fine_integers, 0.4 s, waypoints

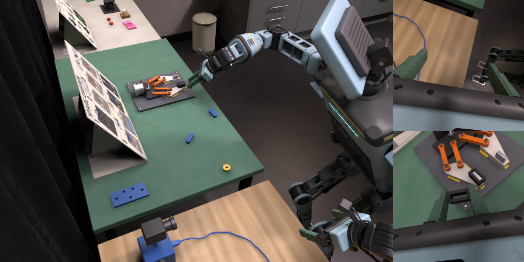R 589 -507 86, 68 -24 -69, -34 -94 -1, 37. L 414 307 159, 18 -68 -71, -97 -26 0, 110. Base. Camera 861 646 938, -18 -69 -70, -97 24 1
58936,-50750,8615,27331,-4842,11698,3738,41398,30704,15936,20166,-15449,8252,11000,0,0,0

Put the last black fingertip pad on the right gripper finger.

63274,-56539,9240,23895,-10847,10299,0,41425,30774,16037,20093,-15479,8266,11000,0,1,0
